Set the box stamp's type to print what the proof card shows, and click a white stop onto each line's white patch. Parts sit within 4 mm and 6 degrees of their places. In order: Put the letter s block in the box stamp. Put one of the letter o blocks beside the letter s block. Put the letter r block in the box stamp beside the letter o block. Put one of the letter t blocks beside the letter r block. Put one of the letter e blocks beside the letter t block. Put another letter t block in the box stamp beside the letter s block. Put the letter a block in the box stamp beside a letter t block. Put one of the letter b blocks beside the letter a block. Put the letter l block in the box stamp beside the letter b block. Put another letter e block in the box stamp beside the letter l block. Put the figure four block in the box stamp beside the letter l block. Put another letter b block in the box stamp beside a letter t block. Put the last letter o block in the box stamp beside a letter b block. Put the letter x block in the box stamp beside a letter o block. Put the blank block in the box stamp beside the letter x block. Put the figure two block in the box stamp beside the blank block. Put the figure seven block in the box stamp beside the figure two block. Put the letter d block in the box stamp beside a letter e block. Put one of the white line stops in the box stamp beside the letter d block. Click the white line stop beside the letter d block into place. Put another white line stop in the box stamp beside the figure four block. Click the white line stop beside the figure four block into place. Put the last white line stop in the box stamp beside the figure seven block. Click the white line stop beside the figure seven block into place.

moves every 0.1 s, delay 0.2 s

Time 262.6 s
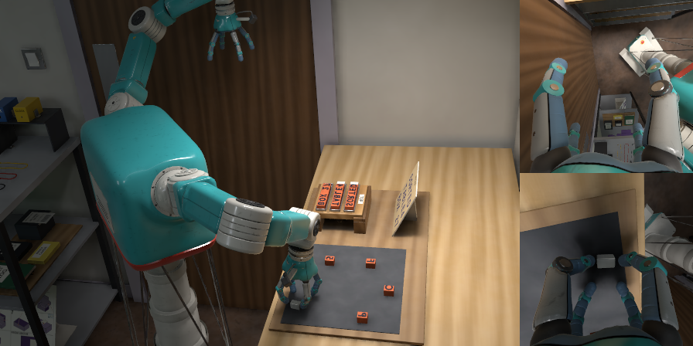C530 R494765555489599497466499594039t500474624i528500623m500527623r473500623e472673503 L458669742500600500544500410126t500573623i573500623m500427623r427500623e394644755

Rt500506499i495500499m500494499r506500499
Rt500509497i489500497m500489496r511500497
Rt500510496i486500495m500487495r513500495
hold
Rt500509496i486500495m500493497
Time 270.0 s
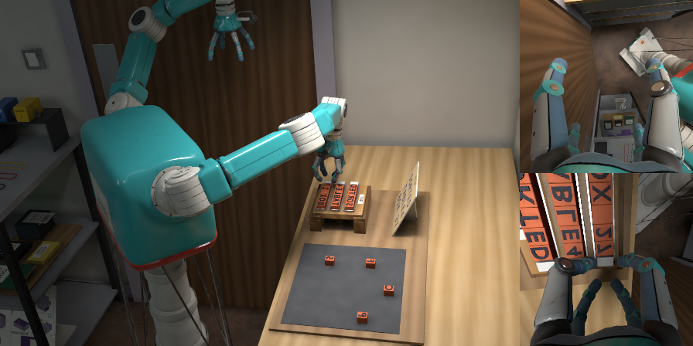C530 R525747669488599493453501588032t500473623i529500623m500518620r480500620e505680607 L459669742500600500544500410126t500573623i573500623m500427623r427500623e394644755

R498495497502499498500t500505500i495500500m500499502r501500502
R496497494504498495500t500505500m500497501r503500501
R496499491504498494500t500504500i495500500m500497500r503500500
R496500491504498494500t500501499i499500499
R497501493504498495500t500504498i493500497m500493497r507500497
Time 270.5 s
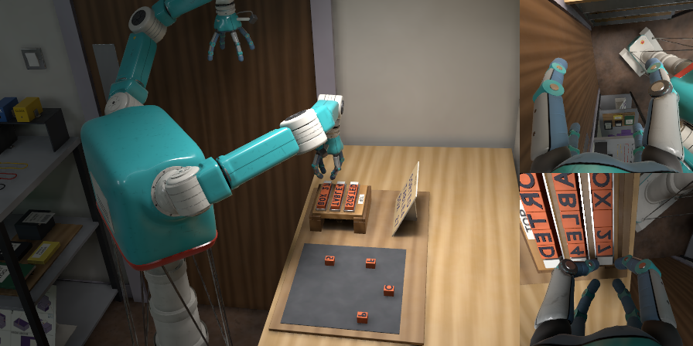C530 R524745668493600496451500587031t500478623i524500623m500522623r478500623e506677604 L459669742500600500544500410126t500573623i573500623m500427623r427500623e394644755

R497500495503498496500t500501500i497500500m500499500r501500500
R498499497t500502500i497500500m500496499r504500499
Rt500504498i494500498m500494497r506500497
Rt500508497i489500495m500488495r512500495
Rt500498501i502500501m500504501r497500501
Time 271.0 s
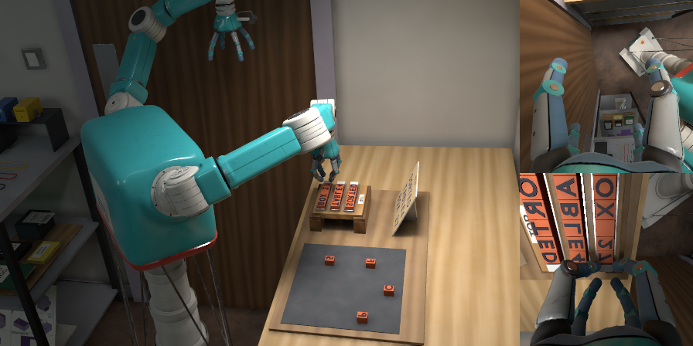C530 R523745665500600501449500586023t500481622i519500622m500517622r482500622e508673597 L458669742500600500544500410126t500573623i573500623m500427623r427500623e394644755

Ri505500503r493500503
hold
Rt500498501m500505502
hold
Rt500504500i496500500m500497500r503500500
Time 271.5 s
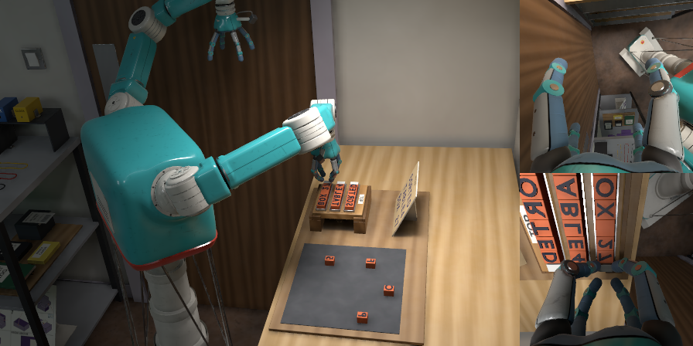C530 R523745665500600500449500586026t500480623i520500623m500519623r481500623e508673597 L458669742500600500544500410126t500573623i573500623m500427623r427500623e394644755

R500500500t500505500i495500500m500495500r504500500
Ri495500500r504500500
R500500499t500505500i495500500m500495500r504500500
R500500499t500504500i495500500m500495500r504500500
R499501499t500504500i495500500m500495500r504500500
R499502500t500505500i495500500m500495500r505500500
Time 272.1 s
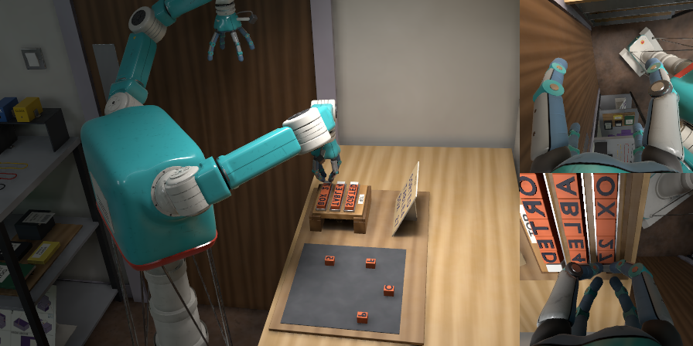C530 R524746665500600500449500586017t500485623i515500623m500515623r484500623e508673597 L459669742500600500544500410126t500573623i573500623m500427623r427500623e394644755

R499503500t500505500i494500500m500495500r505500500
R500504500t500505500i494500500m500495500r505500500
R499505499t500505500i494500500m500495500r505500500
R499509499t500505500i495500500m500495500r505500500
R500512499m500495500r506500500
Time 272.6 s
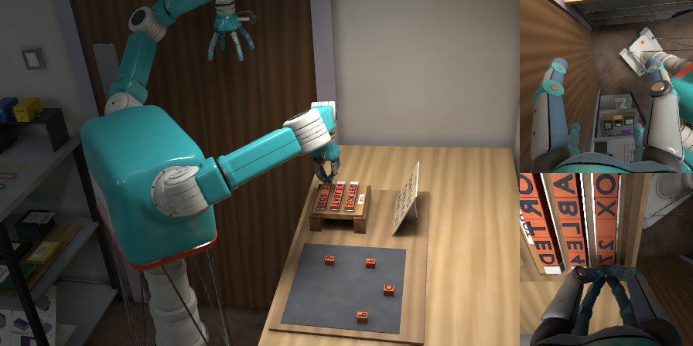C530 R524747665500600501449499586003t500492623i507500624m500508623r491500623e508674597 L458669741500600500544500410126t500573623i573500623m500427623r427500623e394644755

R500515499t500503498i495500498m500496498r504500498
R499517499t500508496i489500495m500490495r510500495
R500517499t500512494i484500491m500484491r515500491
R500517499t500513493i482500490m500483490r516500490
R500518499
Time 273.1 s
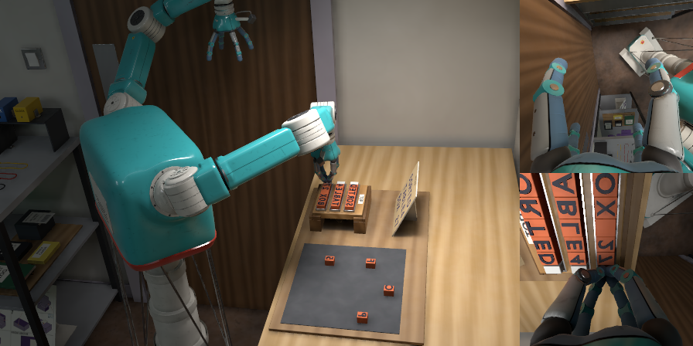C530 R523747665501600501449499586000t500493624i506500624m500507624r492500624e508674597 L458668741500600500544500410126t500573623i573500623m500427623r427500623e394644755

Rr515500491
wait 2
R501498500
R501494500
R500489500
R498483497t500511494i483500490
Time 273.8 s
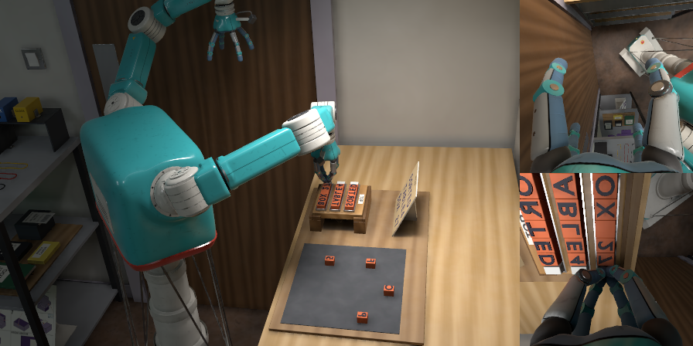C530 R524747666500600500449500586000t500494624i506500624m500506624r493500623e508674597 L459669742500600500544500410126t500573623i573500623m500427623r427500623e394644755

R498479494t500502497i493500494m500494495r505500495
R499480490t500485500i513500499m500513500r487500500
R500480484t500477499i526500499m500526499r474500500
R499479480t500474500i527500500m500526500r474500501
R499479476i520500500
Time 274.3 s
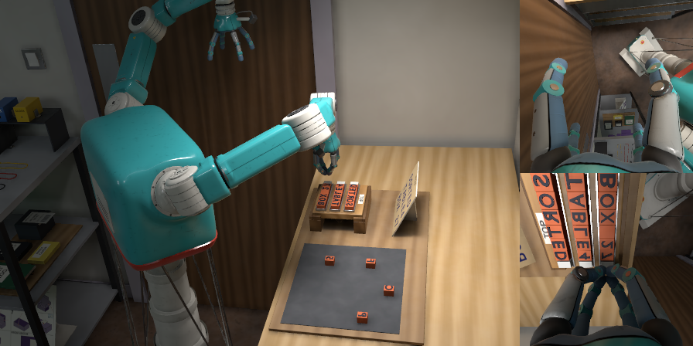C530 R524737661500600500449500586018t500483624i514500623m500515623r485500623e508667592 L459669742500600500544500410126t500573623i573500623m500427623r427500623e394644755

R499480473
R499481471
R499481470
R499481469
R499482468
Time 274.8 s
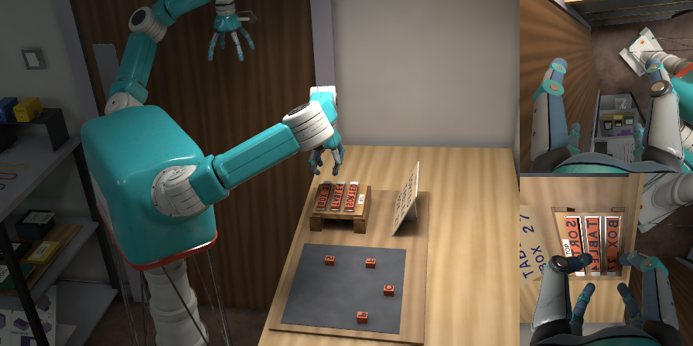C530 R523728648500600501449499586055t500466623i534500623m500533623r466500624e508661580 L459669742500600500544500410126t500573623i573500623m500427623r427500623e394644755

R500483468499500501500
R500484470
R499486472
R499487474
R500489478
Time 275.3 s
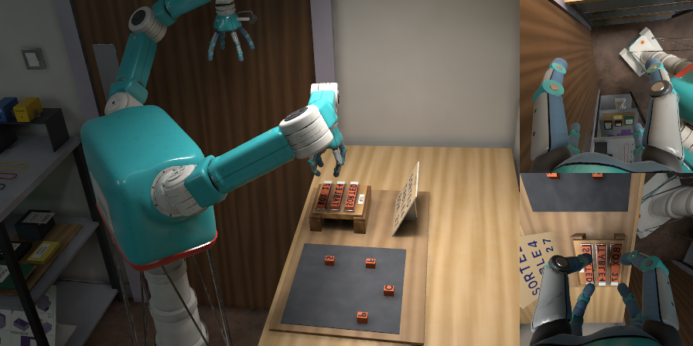C530 R522719631499600500449500586055t500465623i534500623m500534623r466500624e506656563 L459669742500600500544500410126t500573623i573500623m500427623r427500623e394644755

R500492482
R499494487
R499496492
R499497496
hold
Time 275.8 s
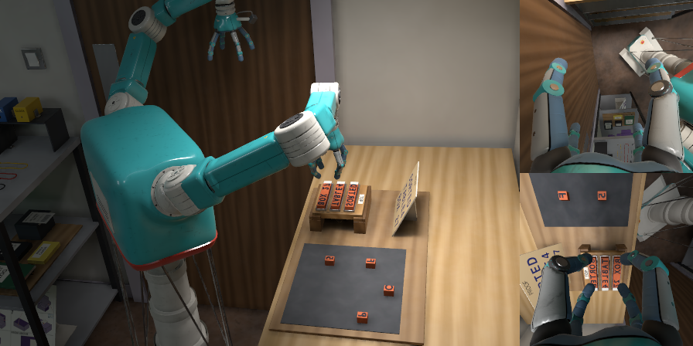C530 R522715621499600500449500586055t500465623i534500623m500534623r466500624e503655552 L458669742500600500544500410126t500573623i573500623m500427623r427500623e394644755

hold
hold
hold
hold
hold
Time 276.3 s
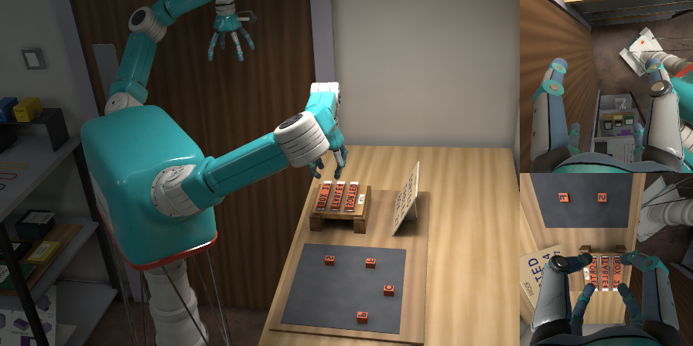C530 R522715621499600500449500586055t500465623i534500623m500534623r466500624e503655551 L458669742500600500544500410126t500573623i573500623m500427623r427500623e394644755

hold
hold
hold
hold
hold
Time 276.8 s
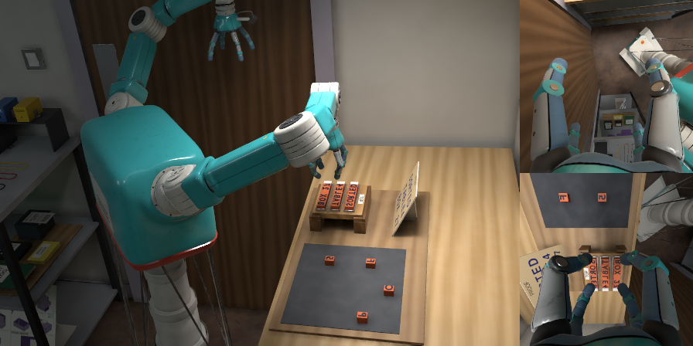C530 R522715621499600500449500586055t500465623i534500623m500534623r466500624e503655551 L458669742500600500544500410126t500573623i573500623m500427623r427500623e394644755

done
